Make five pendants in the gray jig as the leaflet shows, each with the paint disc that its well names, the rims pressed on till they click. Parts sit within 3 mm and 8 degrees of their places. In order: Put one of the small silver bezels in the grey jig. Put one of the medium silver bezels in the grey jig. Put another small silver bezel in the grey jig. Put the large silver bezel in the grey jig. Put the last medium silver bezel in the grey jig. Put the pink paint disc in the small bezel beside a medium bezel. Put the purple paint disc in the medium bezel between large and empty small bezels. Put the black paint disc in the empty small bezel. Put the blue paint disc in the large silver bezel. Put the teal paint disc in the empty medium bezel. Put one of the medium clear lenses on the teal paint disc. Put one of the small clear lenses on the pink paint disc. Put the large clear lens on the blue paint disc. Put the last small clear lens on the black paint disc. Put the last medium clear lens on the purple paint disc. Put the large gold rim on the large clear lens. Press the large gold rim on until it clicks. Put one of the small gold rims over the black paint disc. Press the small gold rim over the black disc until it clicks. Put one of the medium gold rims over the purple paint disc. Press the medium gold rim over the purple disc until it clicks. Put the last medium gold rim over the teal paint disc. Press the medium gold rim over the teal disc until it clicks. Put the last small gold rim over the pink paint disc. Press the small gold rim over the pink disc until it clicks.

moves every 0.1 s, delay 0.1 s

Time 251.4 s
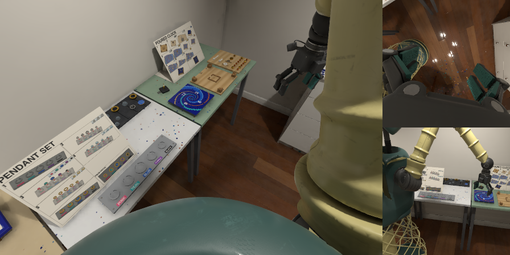C551 R593604380500600500597500526112e530464318 E484551

B505501578
B505501575
B505501572
B504501568
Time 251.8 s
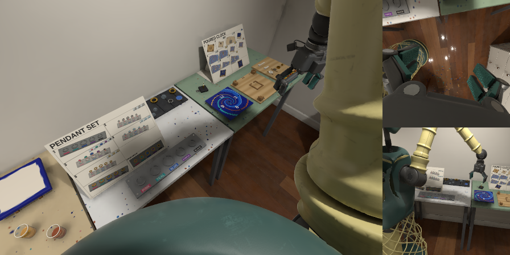C551 R593604380500600500597500526112e530464318 E484551

B504501564
B504501560
R501499499 B504501555
B503501549
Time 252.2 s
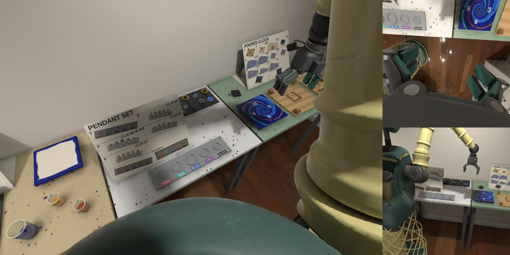C551 R593604380500600500597500526112e528464318 E484551

B503501544
B502501538
R500500499 B502501532
B502501526
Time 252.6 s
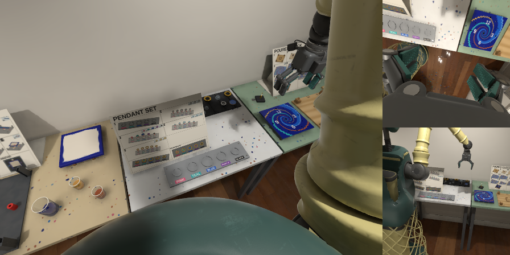C551 R594604380500600501597500526112e530464317 E484551

B501501519
R501500499 B500501513
R502499498 B500501507
hold
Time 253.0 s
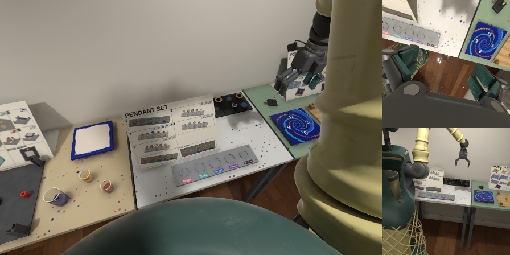C551 R594604380500600501597499526112e531464317 E484551

hold
R498504504500500500460 B500500500
R497509508
R495517516
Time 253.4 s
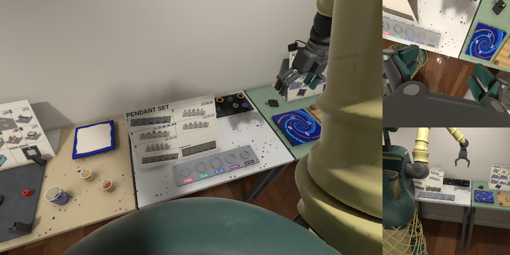C551 R594605380500600501597500526109e531464318 E484551

R493525524500501500500
R490533531
R489537535e502527536
R488539536e501530537
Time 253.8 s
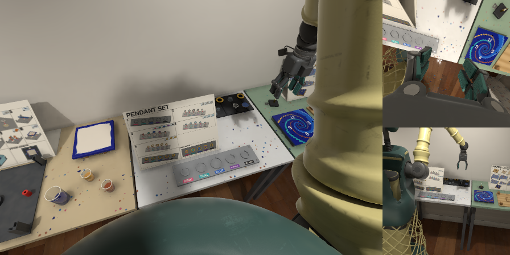C551 R590617392500600500597500525072e532474333 E484551

R487539536e501532536
R488539537e502533535
R488539537e502534533
R488540537501501500500e501536532
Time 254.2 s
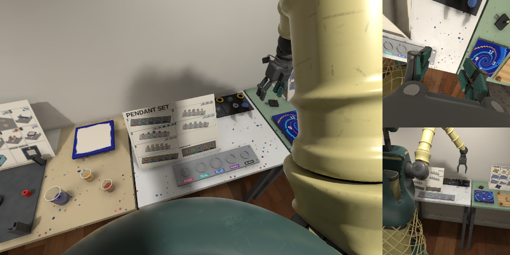C551 R586632405500600500597500525072e532484344 E484551

R488540537e500537530
R488539536e500539529
R488538536e499540527
R488539537e499542526
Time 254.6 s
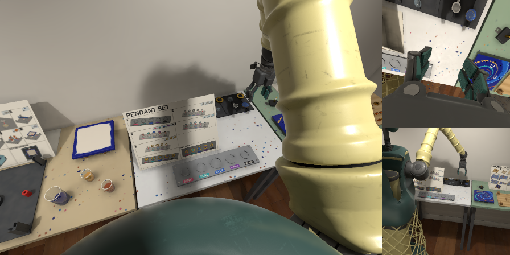C551 R582649421500600500597500524072e532501358 E484551

R488539537e499543524
R488539537501501500500e498545523
R488539537e498546521
R487539537e498548519
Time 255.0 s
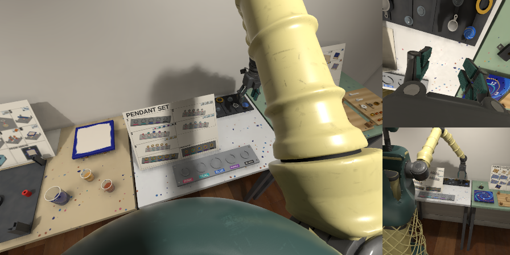C551 R576669439500600499597500523072e530525371 E484551

R488538535e500548517
R489534532e501544514
R491529527e501539511
R494520519501501501500
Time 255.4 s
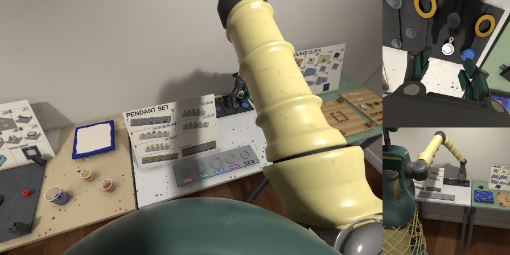C551 R572684453500600499597500523072e530545377 E484551

R496511512
R498504506501500500500
hold
hold
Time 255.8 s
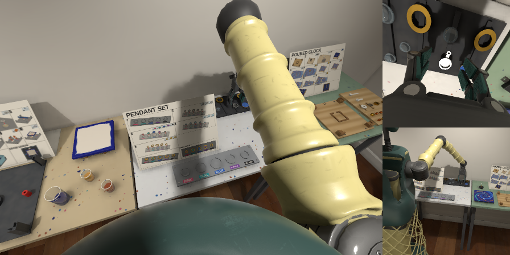C551 R571689458500600499597500523072e531550378 E484551

hold
hold
hold
hold
R500500496500502500472
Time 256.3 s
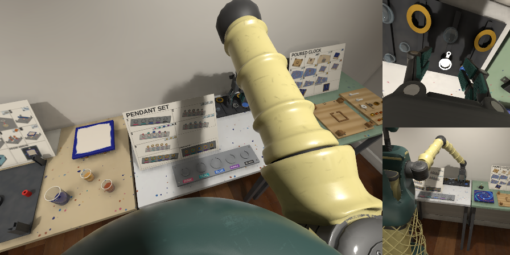C551 R571689458500600500597500523072e531549378 E484551

R502501493500503500500
R503501492500503500500
R502502493500503500500
R501509496
